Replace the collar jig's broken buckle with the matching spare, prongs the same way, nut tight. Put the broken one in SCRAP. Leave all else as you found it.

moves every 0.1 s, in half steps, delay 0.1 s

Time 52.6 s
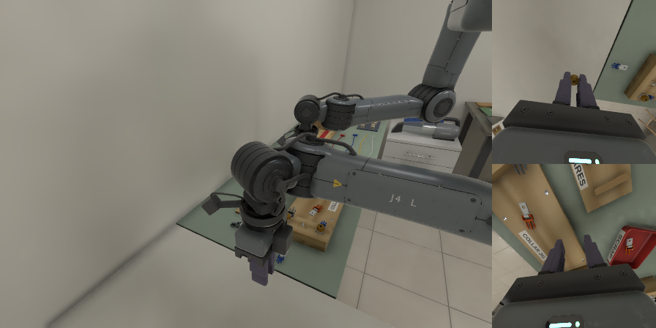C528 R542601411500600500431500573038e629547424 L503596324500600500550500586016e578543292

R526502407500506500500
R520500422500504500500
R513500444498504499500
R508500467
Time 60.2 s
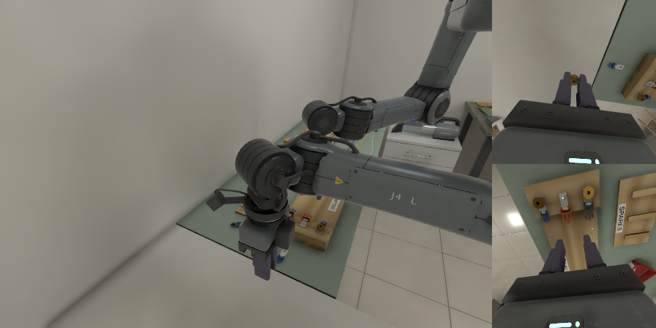C528 R543597393500600500414500551036e627547423 L506596330500600500550500586016e578543290

R543486595 L548504580
R541484594 L551504586
R543484595 L554504588
R544486593 L554504588
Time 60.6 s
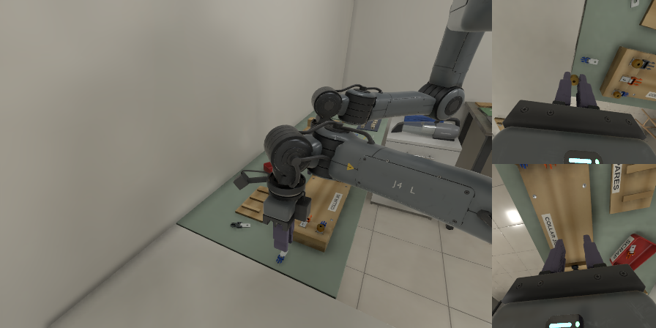C528 R552594415500600500414500551036e640546429 L518597348500600499550501586016e572542287

R539486583 L554504588
R532488571 L553504587
R522492550 L544512575
R513496530 L535522559
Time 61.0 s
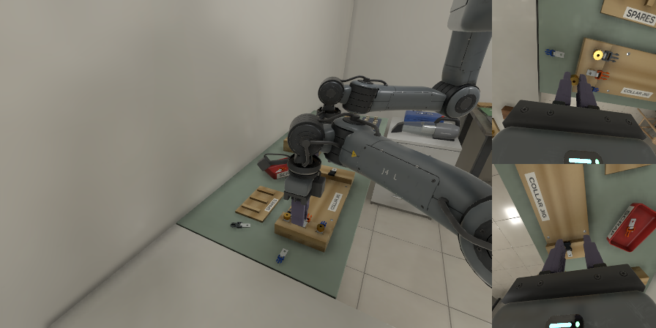C528 R560591430500600500414500551036e648545429 L529599366500600499551501586016e564543292

R506498513 L521530533e517510540
L505532511e533508534
L500526500e536506521
L501516498e524502511
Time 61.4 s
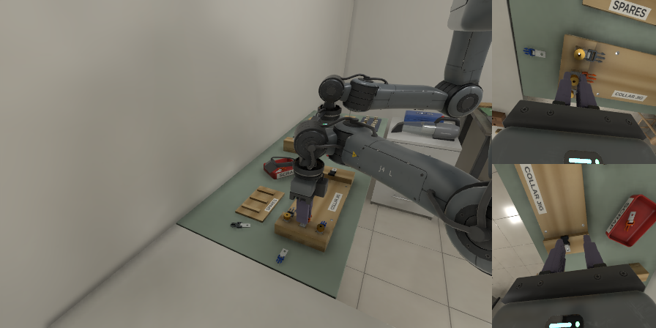C528 R560591432500600500414500551036e649545429 L532606371500600500550500586016e570545299

Le511500505
hold
hold
hold
L500500500500546500500
